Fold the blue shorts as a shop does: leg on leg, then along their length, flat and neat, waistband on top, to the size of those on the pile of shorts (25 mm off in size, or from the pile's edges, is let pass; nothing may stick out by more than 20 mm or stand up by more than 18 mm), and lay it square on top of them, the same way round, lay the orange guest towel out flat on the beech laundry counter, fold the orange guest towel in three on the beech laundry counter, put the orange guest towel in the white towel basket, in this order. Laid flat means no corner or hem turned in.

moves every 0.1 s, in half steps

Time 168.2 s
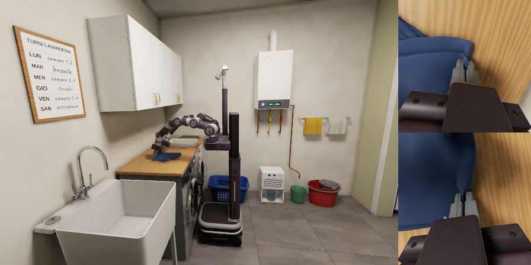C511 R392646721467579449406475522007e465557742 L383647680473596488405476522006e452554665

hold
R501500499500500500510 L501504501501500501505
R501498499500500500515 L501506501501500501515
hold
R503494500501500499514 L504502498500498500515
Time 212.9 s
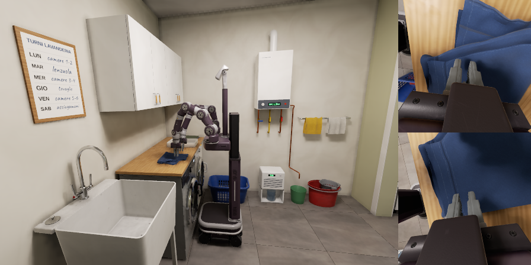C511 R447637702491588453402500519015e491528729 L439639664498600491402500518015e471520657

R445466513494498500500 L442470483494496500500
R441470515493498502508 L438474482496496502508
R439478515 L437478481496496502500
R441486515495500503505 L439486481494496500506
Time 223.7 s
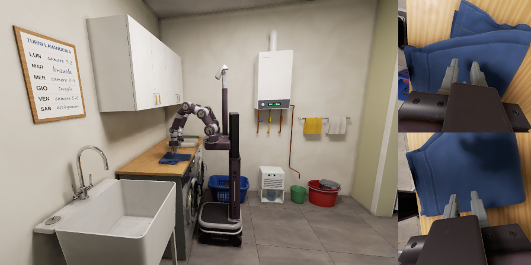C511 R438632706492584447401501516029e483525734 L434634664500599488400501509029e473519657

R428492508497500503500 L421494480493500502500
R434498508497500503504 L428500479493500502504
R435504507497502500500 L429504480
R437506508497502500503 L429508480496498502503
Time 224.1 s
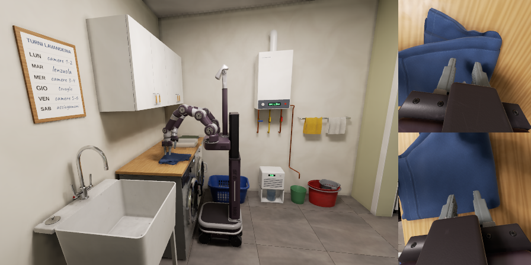C511 R424632707493583445401502516036e476532735 L418634660500599485400501509036e465526655

R440508508 L434512481496498502500
R442510508499500501504 L439512481496500502504
R449512506 L448512483496500502500
R459512504496500502500 L455512484496500502500
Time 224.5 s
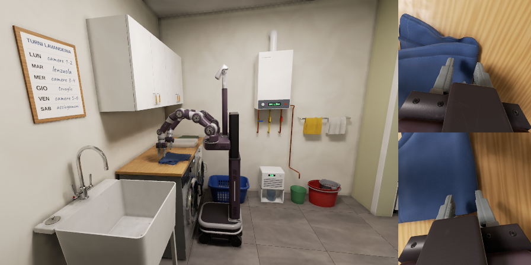C511 R412635709493583445401502515040e469541736 L406637657501598482400502508040e458534654

R476506503 L473508492
R493500502499502501500 L491504498499500501500
hold
hold
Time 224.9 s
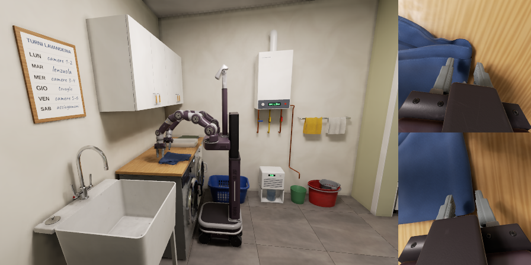C511 R410635709492582444401502516040e468544737 L404638656500598481400502508040e456538654

hold
hold
R500502500500500500504 L500500500500500500504
R494506500 L494504497497500500500
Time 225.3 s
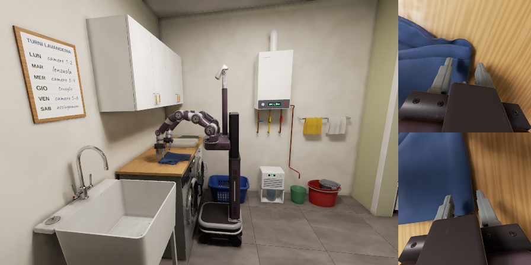C511 R409636709492582444401502516044e468544737 L403638656500598481400502508044e456538654

R489510501499500499500 L488510495
R490516499 L490516496497498497500
R496520499498500496500 L496520499498498496500
R501524499500500494500 L500524500500500494500
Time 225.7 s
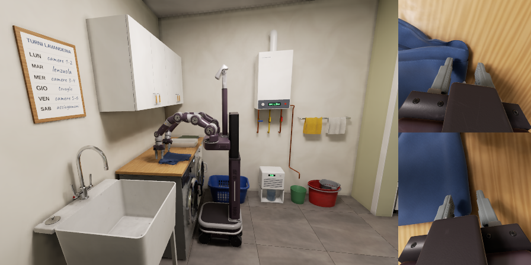C511 R407640709495582443401505516044e466549737 L401642655503598479400504507044e453543654

R501526499500500494500 L500524500500502494500
R499526499498500496500 L501524499500500494500
R501526499498500496500 L501522499500500494500
R503522500498502496500 L500518500500500494500
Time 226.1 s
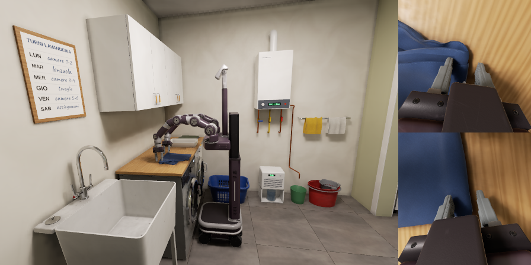C511 R407646709498582442402508516044e463555737 L401648655508597479401509508044e451549654

R504518498500502497500 L501514499
L501506499
L503502500500500500500
L503498500
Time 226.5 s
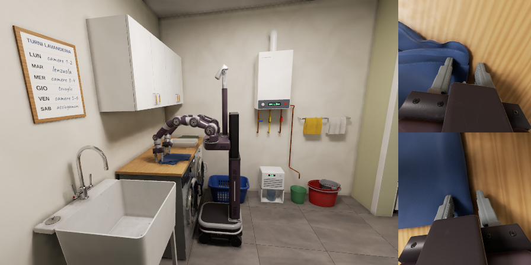C511 R407647709498582442402509516044e462556737 L401649655509597479401511507044e450552654

R503500500
hold
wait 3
L503502500
hold
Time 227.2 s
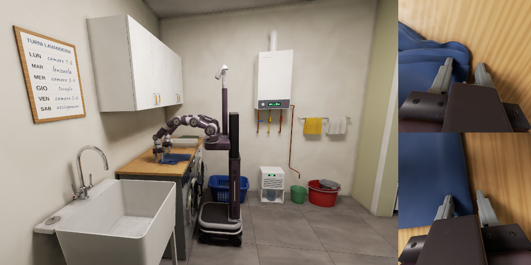C511 R407648709498582442402509516044e462556737 L401649655509597479401511507044e450552654

hold
hold
hold
L501500499500500503500
hold
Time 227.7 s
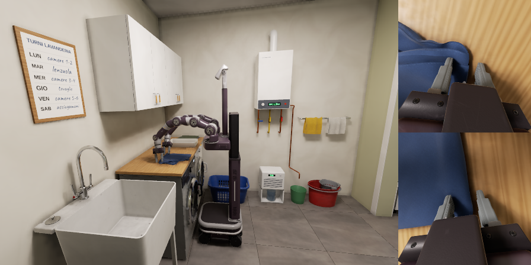C511 R407648709498582442402509516044e462556737 L401650655508597479401510507044e450552654

hold
R503498500500500500478 L503500500
R501498499500504503500
R501498499500510506512
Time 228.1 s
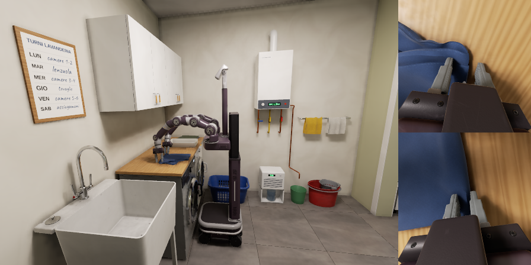C511 R407648709496582442402508518025e462556737 L401650655508597479401510507044e450552654

R501498499500512506500
R501498501502512504500
hold
hold
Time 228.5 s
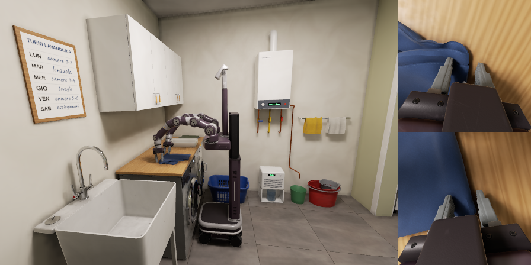C511 R407648709490582443403506525044e464553737 L401650655508597479401510507044e450552654

hold
L501500499
R503500500 L501502499
hold
R503500500
R501500499 L503502500
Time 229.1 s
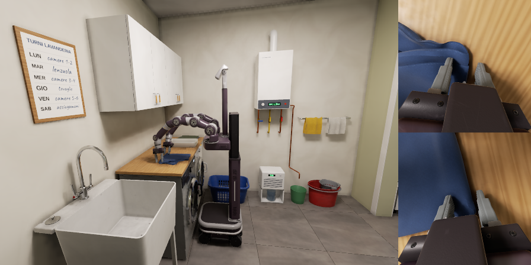C511 R407648709490582443403506525044e464553737 L401650655508597479401510507044e450552654

R501502499
R504500498499500501495 L503502500499502501495
R506500500 L506502500
R507500498500500500494 L507502498500500503494
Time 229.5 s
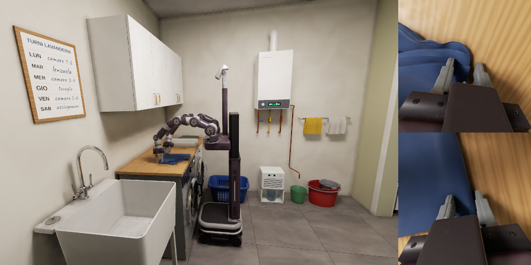C511 R408648709490581443403505525033e464553737 L401650655507597478401509508033e450552655

R507500498 L507504498
R507500498500500500493 L507504498500500500495
R508502497 L510502498
R508502497500500500495 L510504498500500500492
